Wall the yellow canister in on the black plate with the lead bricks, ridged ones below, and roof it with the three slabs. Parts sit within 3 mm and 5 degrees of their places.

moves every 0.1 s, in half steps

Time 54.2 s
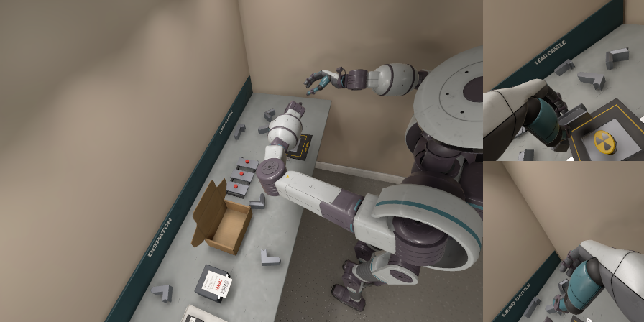C550 R555710532416555505507501600054t521521653i533595655m509596655e711701493 L511771508510599496592489463019t522462653i534423654m510423655e497700389

Le500502500
L502486499502500499500
hold
hold
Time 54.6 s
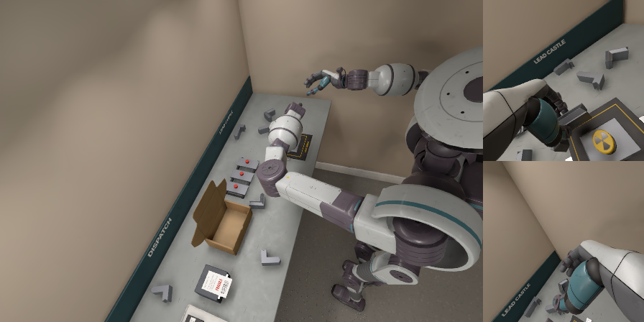C550 R555710532416555505507501600054t521521653i533595655m509596655e711701493 L512771508510599496592489463019t522462653i534423654m510423655e498701389

hold
L499484498
hold
hold
hold
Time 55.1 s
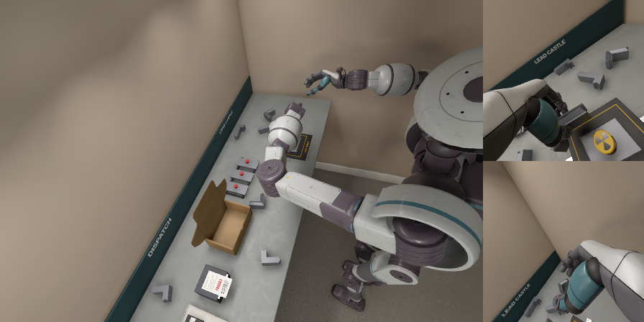C550 R555710532416555505507501600054t521521653i533595655m509596655e711701493 L511771508510599496592489463019t522462653i534423654m510423655e497701389

hold
hold
L501484497
L503484497
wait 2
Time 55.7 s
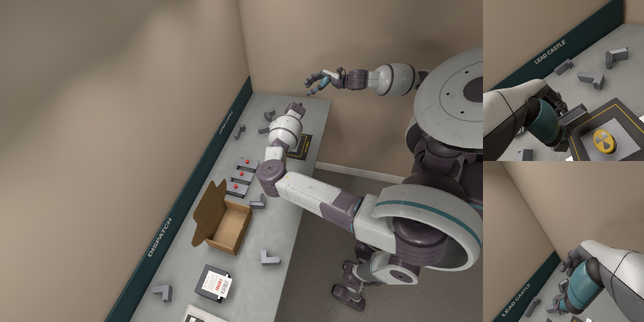C550 R555710532416555505507501600054t521521653i533595655m509596655e711701493 L512771508510599496592489463019t522462653i534423654m510423655e497701389

hold
L501502502499500503500e506498509
L500518506499498507500e515504516
L503532507497498510500e522514517
L504534505497498510500e525528514
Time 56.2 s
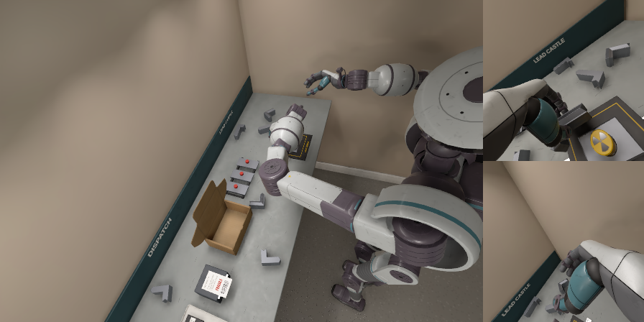C550 R555710532416555505507501600054t521521653i533595655m509596655e711701493 L511776509506600495593493464019t522462653i534423654m510423655e500703391

L505530502e524540506
L506528500501500502500e520536501
L504520499501500502500e512520502
L504512499e508506503
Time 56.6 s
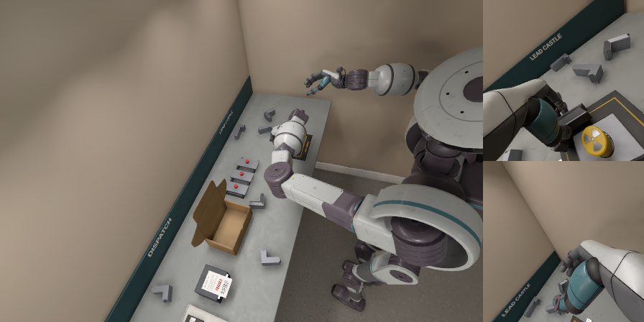C550 R555709532416554505507501600054t521521653i533595655m509596655e711701493 L512784509503600494594495465019t522462653i534423654m510423655e505711392

L509504501e506502504
L512494504e507500506
L515488505e506498509
L514490503e505498507
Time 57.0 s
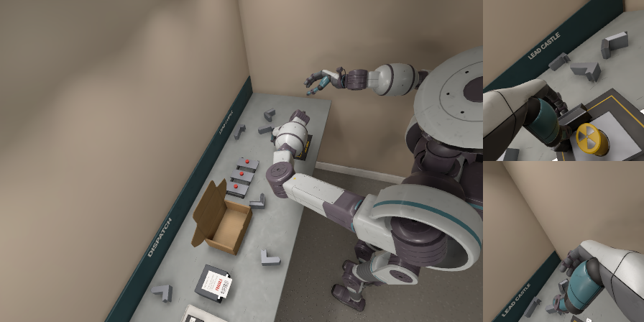C550 R555710532416554505507501600054t521521653i533595655m509596655e711701493 L514787510503600494594495465019t522462653i534423654m510423655e506712393

L507492501e501498504
L502494499e501498502
L501498497
L501498497
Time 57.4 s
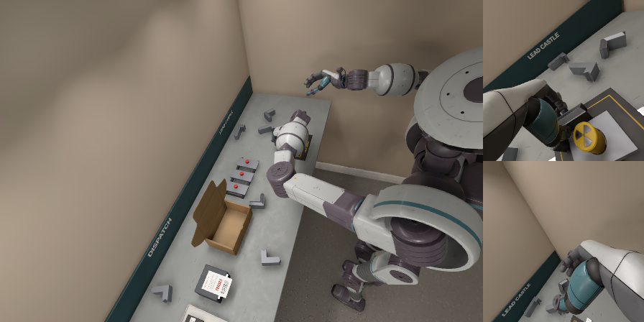C550 R555710532416554505507501600054t521521653i533595655m509596655e711701493 L515787510503600494593495465019t522462653i534423654m510423655e507712394

hold
hold
hold
L500490500
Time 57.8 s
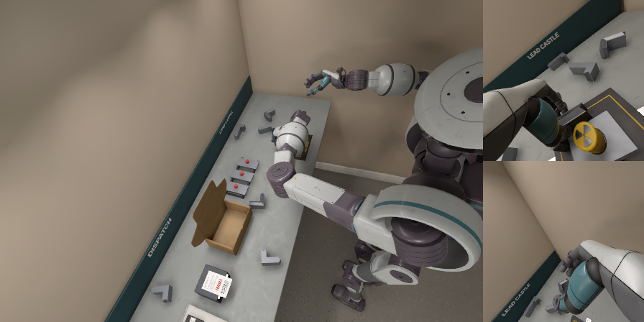C550 R555710532416555505507501600054t521521653i533595655m509596655e711701493 L515787510503600495593495465019t522462653i534422654m510423655e507712393

hold
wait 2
L502488499
hold
hold
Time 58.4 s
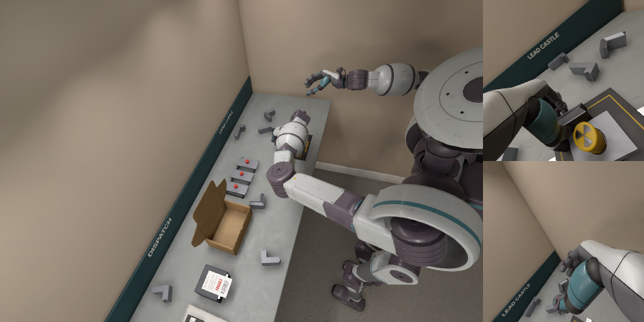C550 R555710532416555505507501600054t521521653i533595655m509596655e711701493 L515787510503600494593495465019t522462653i534422654m510423655e507712393

hold
hold
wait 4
L501498497t502482494i499509497m499510495
Lt500498500i500501500m500501500
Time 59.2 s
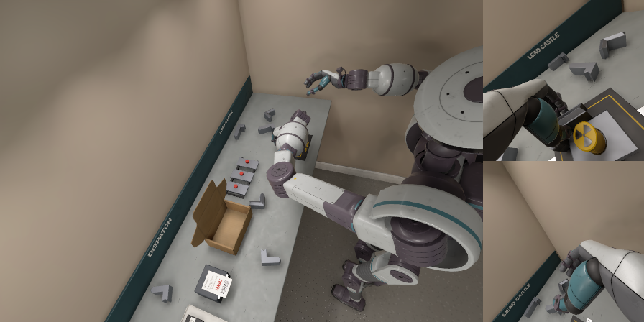C550 R555709532416554505507501600054t521521653i533595655m509596655e711701493 L515787510503600494593496465019t522462653i534422654m510422655e507712393

Lt500501500i500499500m500499500
hold
Lt500500499i500500499m500500499
Lt500501500i500500499m500500499
Lt500505500i500496500m500497499
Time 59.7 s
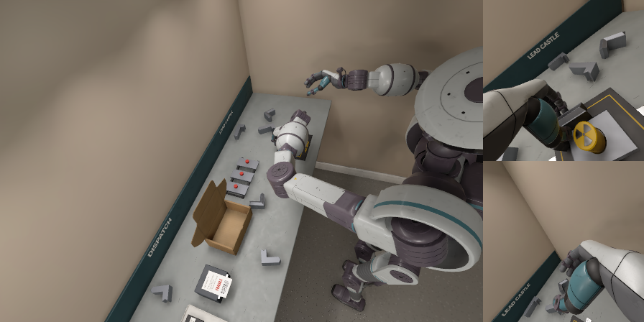C550 R555710532416555505507501600054t521521653i533595655m509596655e711701493 L515787510503600494593495465024t522464653i534420654m510420656e507712393

L500498500t500507500i499492500m499492499
Lt499505500i499492500m499492499
Li500497500m499496499
L501494502i500501500m500501500
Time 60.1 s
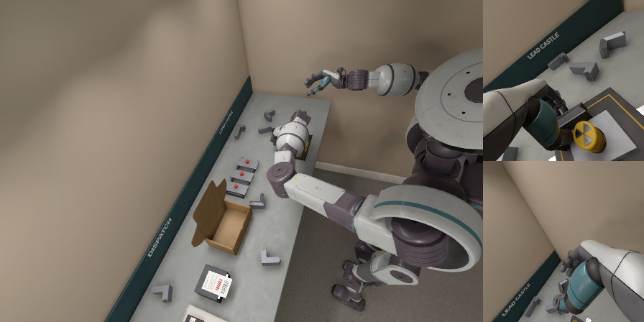C550 R555710532416555505507501600054t521521653i533595655m509596655e711701493 L515787510503600494593495465037t522470653i533412654m509412654e507712394

L502484506m500502500
L506466509
L507446512
L503438501
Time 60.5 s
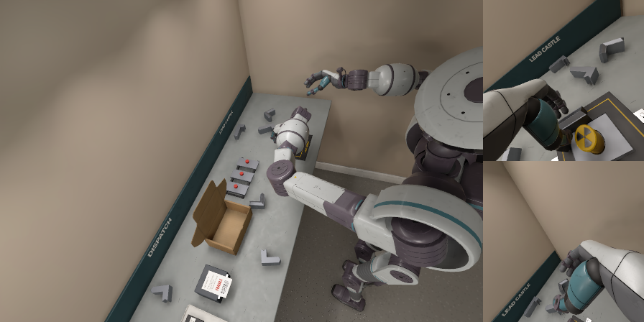C550 R555710532416555505507501600054t521521653i533595655m509596655e711701493 L516782511503600494593495465036t521470653i533414654m509414654e507710395

L490448476e464474480
L480466454e453482463
L475484450500500500500e455494458
R497496499502500499500 L479492463
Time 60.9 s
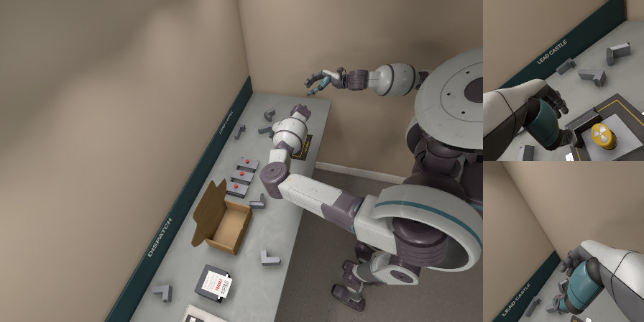C550 R555709531416554505507501600054t521521653i533595655m509596655e711701493 L513773505502600495593496465036t521470653i533414654m509414654e499706389

L490500480
hold
hold
hold
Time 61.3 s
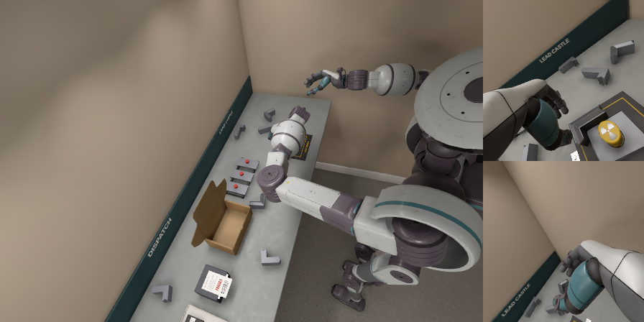C550 R555709532416555505507500600054t521521653i533595655m509596655e711701493 L512773502503600495593496465036t521470653i533414654m509414654e497707386

hold
hold
L496500501
hold
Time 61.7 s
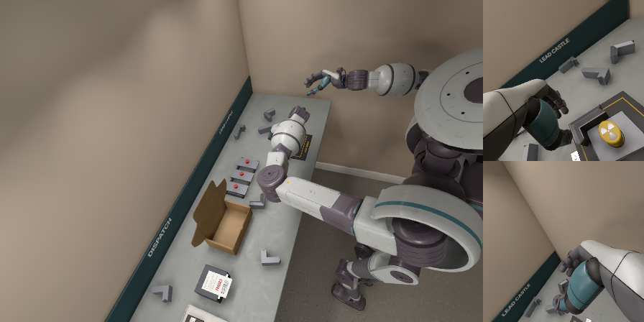C550 R555709531416555505507500600054t521521653i533595655m509596655e711701493 L512773502503600495593496465036t521470653i533414654m509414654e497707387

hold
L500500500
hold
hold
B507504508
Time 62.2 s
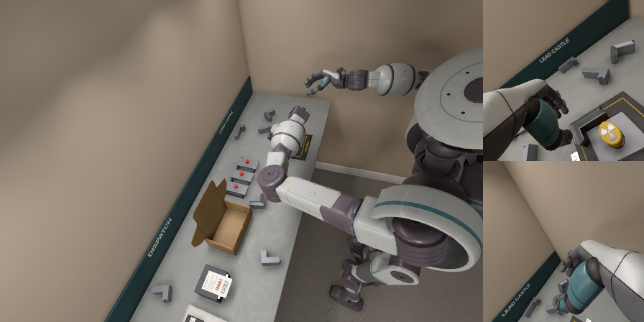C550 R555709532416555505507500600054t521521653i533595655m509596655e711701493 L511773502503600495593496465036t521470653i533414654m509414654e497707387

B519512523
B532521539
B542528552
B547532558
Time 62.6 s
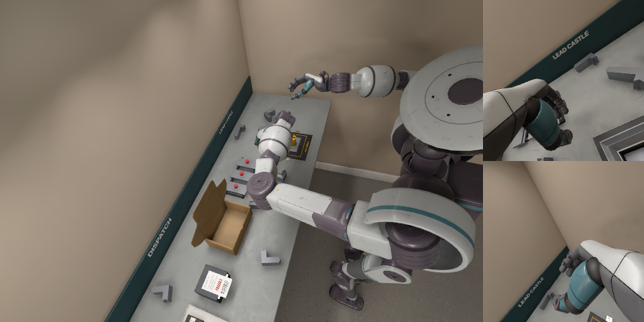C550 R533709527416554499499500600054t521521653i533595655m509596655e684701502 L492772495502600495596497472036t521470653i533414654m509414654e481707375

B547531558
B541527551
B530520539
B517511522
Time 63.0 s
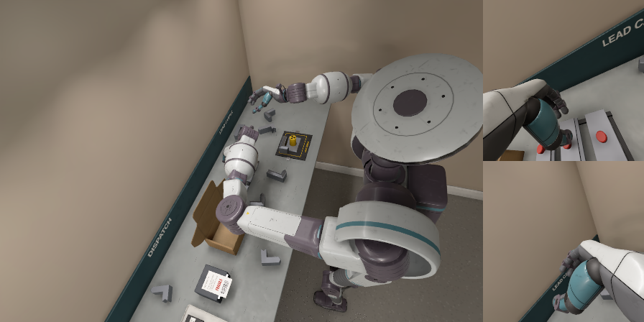C550 R477710510418555485482500598054t521521653i533595655m509596655e640700511 L442774471505600496599495489036t521470653i533414654m509414654e459707355

hold
hold
hold
hold
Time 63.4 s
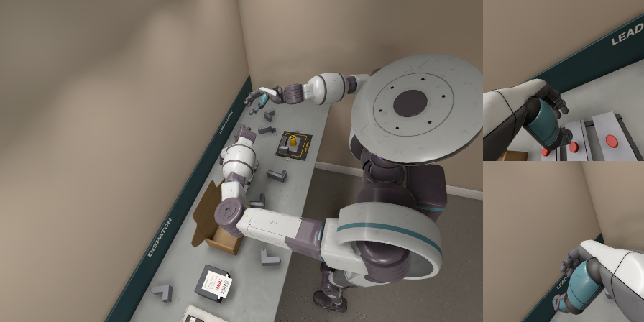C550 R477709509418555484481500598054t521521653i533595655m509596655e637701512 L442773469504600495599496490036t521470653i533414654m509414654e457707354

hold
hold
hold
hold
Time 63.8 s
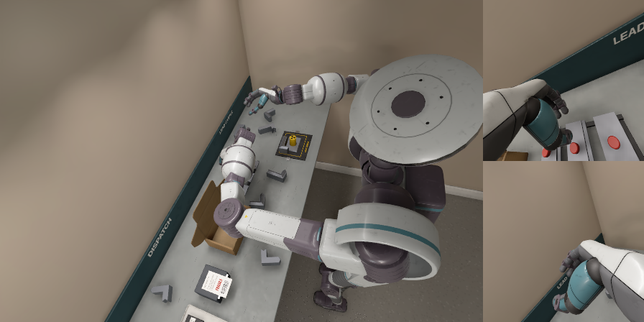C550 R475710508418555484481500598054t521521653i533595655m509596655e637701512 L441773469504600495599495490036t521470653i533414654m509414654e457707353

hold
hold
R484512502500490496500t500502500i500498500m500498500 L497472497504498499500
R468526506501480491500t500505500i500495500m500495500 L493440492508494499500
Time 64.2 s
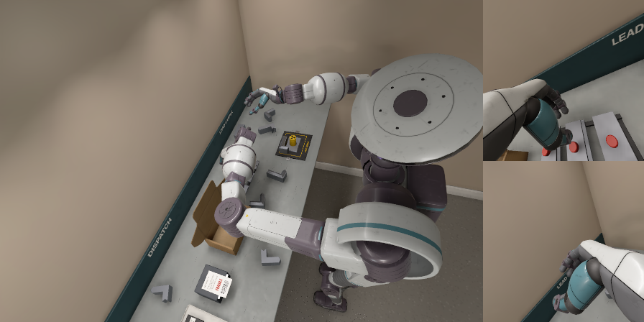C550 R475710508419555482478501598054t521521653i533595655m509595655e636699512 L441771469504600496599495490036t521470653i533414654m509414654e457706353

R463532509502472488500t501508499i500496499m500496499 L486412482513490499500e475468469
R464534508504468488500t500501500i500498500m500499500 L484410472514490498500e470468458
R471532507504470488500t500499500i500499500m500499500e479440517 L476416462514490498500e470472447
R474528506504472490500t500509499i500494499m499495499e478496509 L471428455513490499500e473480444
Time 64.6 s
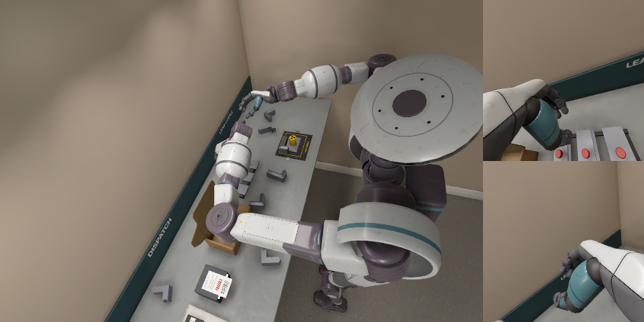C550 R468718509429562467458501591046t522525653i533591655m509592654e632685517 L438753464504600507600496497036t521470653i533414654m509414654e451700344

R475530503504472490500t500499500i500499500m499500500e475538502 L464438448513490499500e473484438
R473536502506470489500t500499500m500500501e468548502 L455442436513488501500e471488423
R471538499506466489500m500502501e462544502 L445444423515488500500e472490408
R473542491508464488500t500499500 L442452414517488500500e476494398
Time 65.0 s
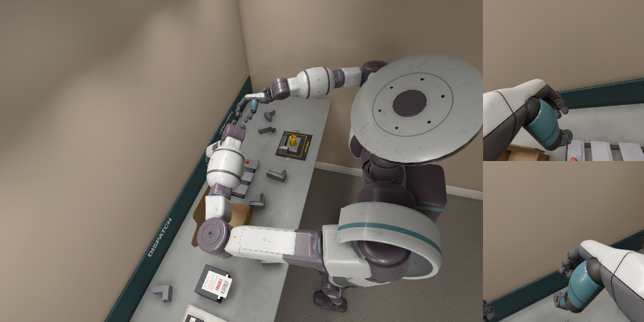C550 R463725509443569455440502580044t522526653i533590655m509591655e626693517 L429740451502598517600497505036t521470653i533414654m509414654e446697328

R478542487510464487500 L439462408517486500500e481498393
R483542483510464487500 L439468408516486502500e488500395
R486542482511464489500 L441470407516488502500e494502393
R492542480512464491500 L446470408516488502500e497502391
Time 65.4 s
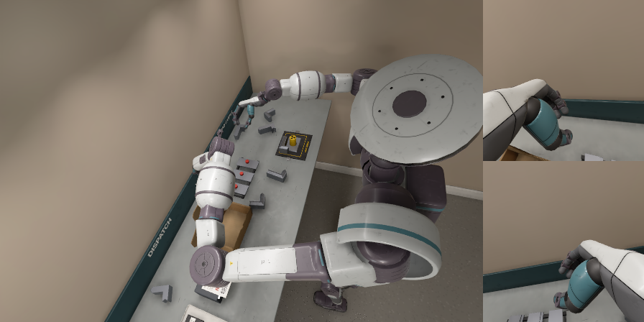C550 R460734505462576447421503561044t522526653i533590655m509591655e617701517 L417733432498596530599497514036t521470653i533414654m509414654e443697305

R497544477512464491500 L448472402516488502500e504502391
R500542474512464491500 L452472401516488502500e508502391
R502538473513464490500 L455468399517486504500e514498391
R505536470514464492500 L463472396517486504500e521498390
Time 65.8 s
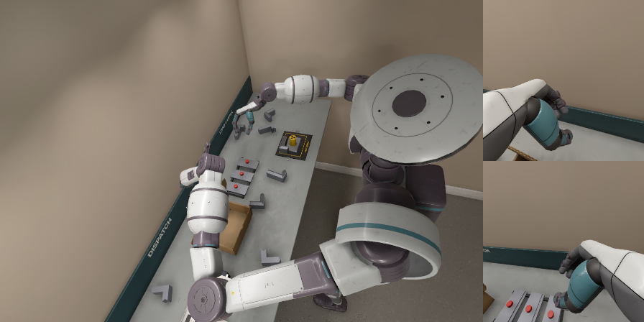C550 R461742501478582446409504542044t522526653i533590655m509591655e610708516 L408727415494592539598498521036t521470653i533414654m509414654e445698283

R509536468514464492500 L466472395517488504500e526498388
R513534467513464495500 L470472393517488504500e531496389
R514534466513464495500 L476472391515486505500e536494391
R516532465513464495500 L480472392516486507500e540492391
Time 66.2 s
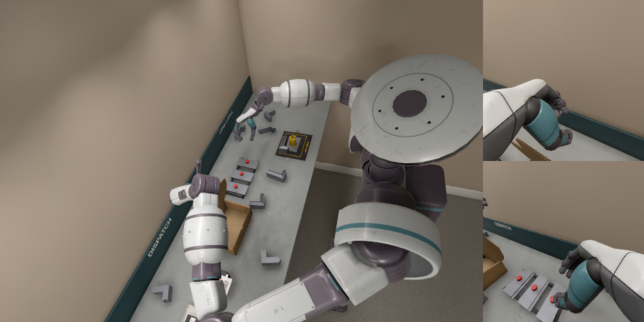C550 R464751493497588452401505514044t522526653i533590655m509591655e605711515 L400720390485585550595498531036t521470653i533414654m509414654e452697259

R516528465516466496500 L485472392516488507500e547488391
R520532464516466496500 L488476390515488505500e554486392
R520526464514464498500 L492472389516488507500e561480394
R522524463515464500500 L497472389516488507500e567476393
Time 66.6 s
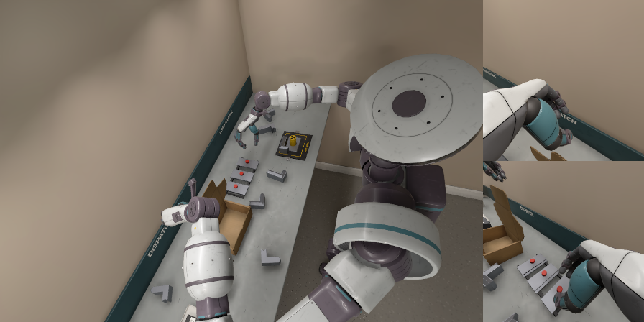C550 R469757487510592463401506490044t522526653i533590655m509591655e602713514 L398713367476578558592499540036t521470653i533414654m509414654e464693237

R524528462514464498500 L498478389516488507500e573472397
R524524462513464501500 L501474390516486509500e578466400
R524522464514464503500 L503474389514486509500e582458404
R527528461514464503500 L505480388514488507500
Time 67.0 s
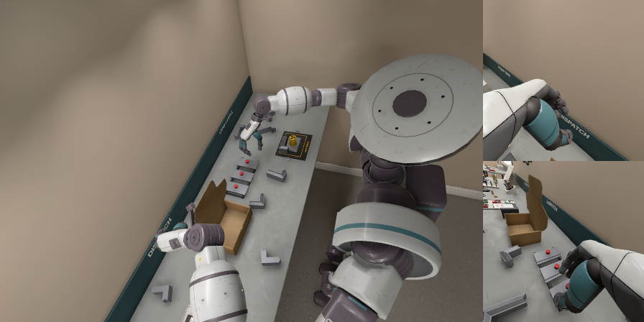C550 R475763479516596477407507465044t522526653i533590655m509591655e601715513 L398708344466570563588499548036t521470653i533414654m509414654e480687216

R527522461514464503500 L503476389514488509500
R528520463512464504500 L503478389514486509500
R530522462512464504500 L504490391514488507500
R531522464513464506500 L501496396514488507500
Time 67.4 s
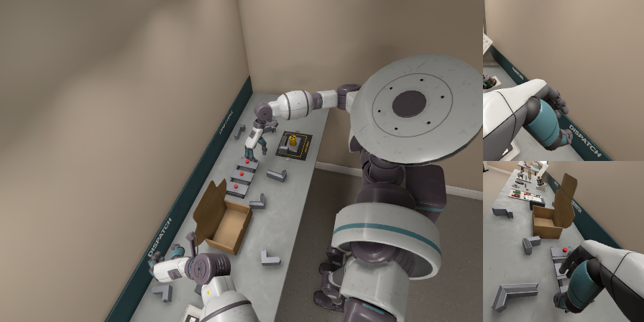C550 R481768472517598490419509442044t522526653i533590655m509591655e601716513 L399704321456560566583500556036t521470653i533414654m509414654e500675200

R531520464512464508500 L503508410510490509500
R533520463512466508500 L503524438507494506500
R533522463511466506500 L501528465503496503500
R531520464509468507500 L498520486
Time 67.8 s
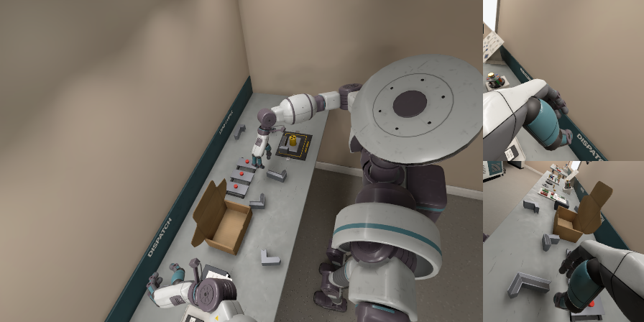C550 R488772465512599503435510424044t522526653i533590655m509591655e603716513 L399707307450555567580500560036t521470653i533414654m509414654e512666194

R530518467507470508500
R530518468505476507500
R526516472504484505500
R515508483
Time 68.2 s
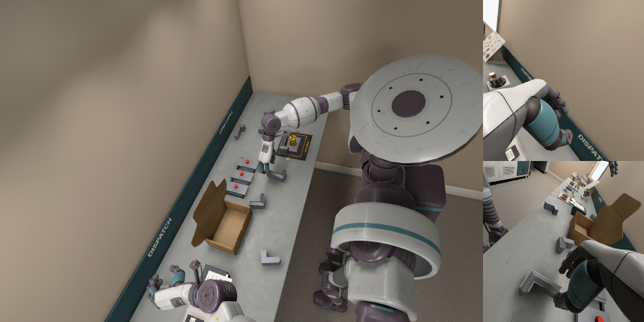C550 R493775459505599509449511415044t522526653i533590655m509591655e606716513 L399708307450555567580500560036t521470653i533414654m509414654e513666194

hold
hold
hold
hold
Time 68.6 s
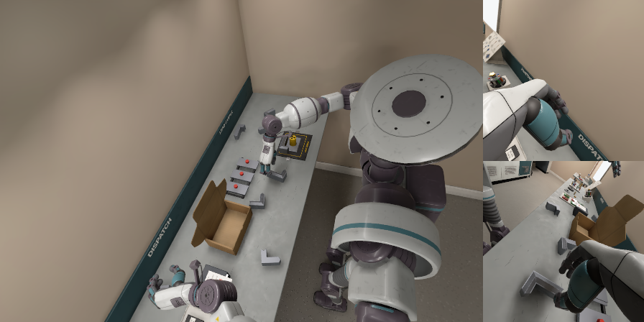C550 R494776458505599509449511414044t522526653i533590655m509591655e607716513 L399708307449555567580500560036t521470653i533414654m509414654e513666194

hold
hold
hold
R500502500
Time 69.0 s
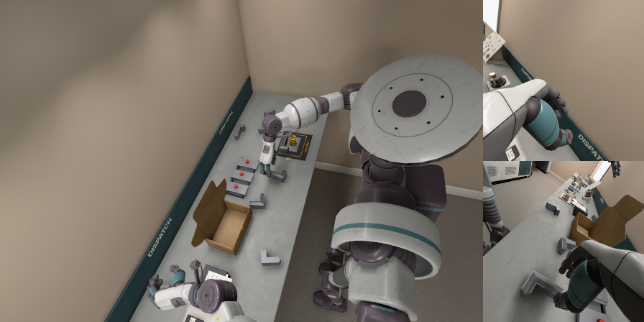C550 R494776458505599509449511414044t522526653i533590655m509591655e607716513 L399708307449555567580500560036t521470653i533414654m509414654e513666194

hold
hold
hold
R515506494
R529516486
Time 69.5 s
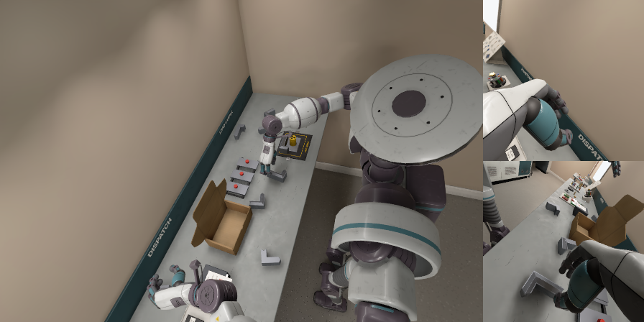C550 R495776458505599509449511414044t522526653i533590655m509591655e608716513 L399708307449555567580500560036t521470653i533414654m509414654e513666194

R533532485
R527544487
R518550491
R510548494
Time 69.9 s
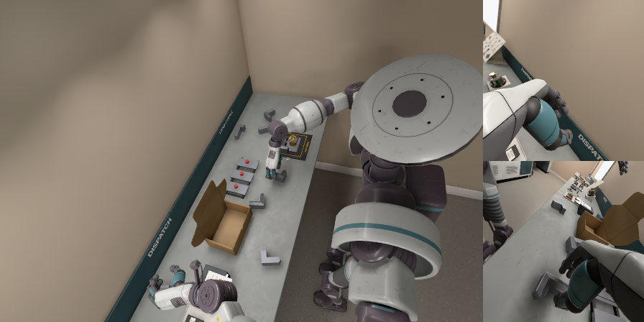C550 R501784455505599509449511414044t522526653i533590655m509591655e612716512 L399708307449555567580500560036t521470653i533414654m509414654e513666194

R507542495
R505532496
R504516499
hold
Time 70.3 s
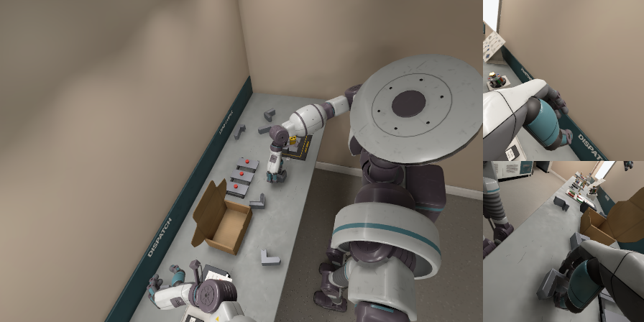C550 R502791454505599509449510414044t522526653i533590655m509591655e613718511 L399708307449555567580500560036t521470653i533414654m509414654e513666194

hold
Rt500501500i500498500m500498500
Rt500504500i500495500m500494500
hold
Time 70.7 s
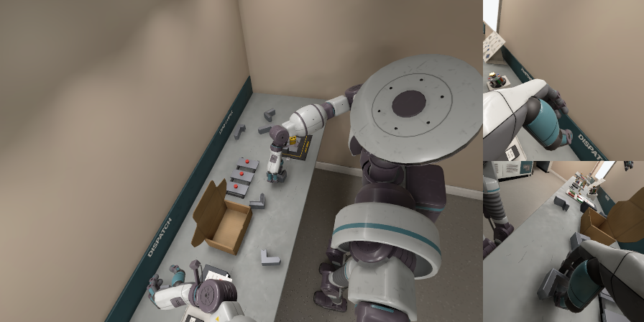C550 R502791454505599509449511414039t522528653i533587655m509587655e613718511 L399708307449555567580500560036t521470653i533414654m509414654e513666194

Rt500504501i500495500m500494500
Rt500503501i500495500m500494500
Rt500504500i500495500m500494500
Rt500506500i500495500m500494500
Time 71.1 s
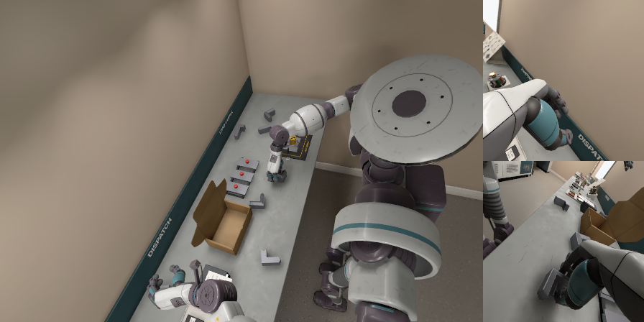C550 R502791454505599509449511414028t522532654i533581655m509580655e613718511 L399708307449555567580500560036t521470653i533414654m509414654e513666194

Rt500506500i500495500m500494500
Ri500495500m500499500
Ri500499500m500500499
R501502502t501513496i499494498m500492497 L501500502
Rt502525491i498488495m499486494
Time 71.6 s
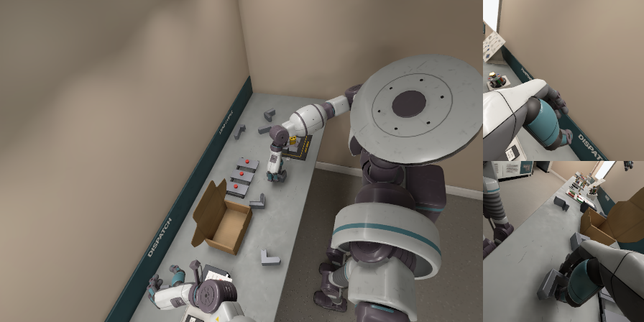C550 R502791454505599509449511414022t522537654i533579655m509579655e613718511 L399708307449555567580500560036t521470653i533414654m509414654e513666194

Rt503534487i498482494m499481492
R500498500t503533487i498483494
hold
R500496500
R500494500
R500492500
hold
R500490500
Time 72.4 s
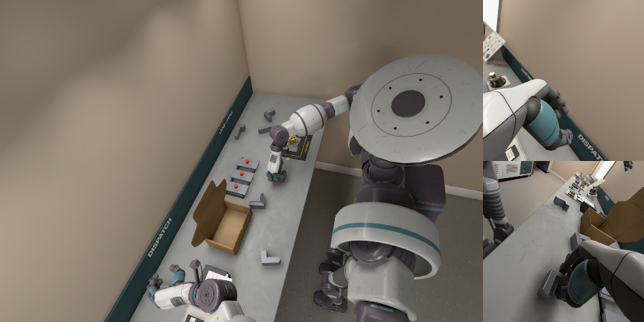C550 R502791454505599509449510414019t522538653i534578654m509578655e613718511 L399708307449555567580500560036t521470653i533414654m509414654e512666194

R500486500
R500484500
R499482498
R501484497
